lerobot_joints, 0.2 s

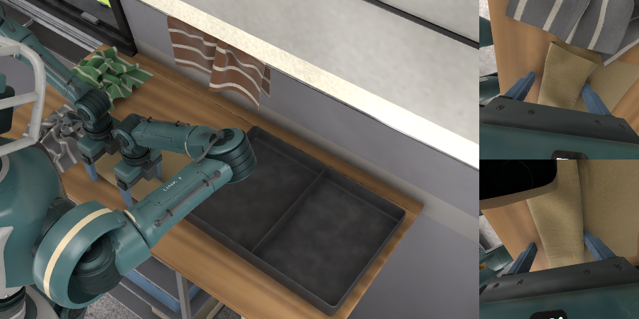R joints 96 13 -115 107 89 -65 3, 363 -9 18, 0 0 -100, 100 -1 0, 91. L joints 101 31 -122 118 86 -62 -5, 366 110 19, 1 0 -100, 100 0 1, 90. Torso joints 380. Base. Camera -255 -763 1290, 51 38 -78, 60 -80 0
{"right_j1.pos": 96.3, "right_j2.pos": 13.5, "right_j3.pos": -115.2, "right_j4.pos": 107.2, "right_j5.pos": 88.8, "right_j6.pos": -65.3, "right_j7.pos": 3.4, "right_grip.pos": 83, "left_j1.pos": 100.9, "left_j2.pos": 30.8, "left_j3.pos": -121.9, "left_j4.pos": 117.6, "left_j5.pos": 85.7, "left_j6.pos": -62.4, "left_j7.pos": -4.7, "left_grip.pos": 82, "t1.pos": 380.0, "forward.pos": 0.0, "left.pos": 0.0, "turn_left.pos": 0.0}

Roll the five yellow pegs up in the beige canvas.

{"right_j1.pos": 96.3, "right_j2.pos": 13.5, "right_j3.pos": -115.3, "right_j4.pos": 107.9, "right_j5.pos": 88.4, "right_j6.pos": -65.3, "right_j7.pos": 4.1, "right_grip.pos": 76, "left_j1.pos": 100.9, "left_j2.pos": 30.9, "left_j3.pos": -121.9, "left_j4.pos": 118.3, "left_j5.pos": 85.3, "left_j6.pos": -62.4, "left_j7.pos": -4.5, "left_grip.pos": 76, "t1.pos": 380.0, "forward.pos": -0.1, "left.pos": -0.1, "turn_left.pos": 0.0}
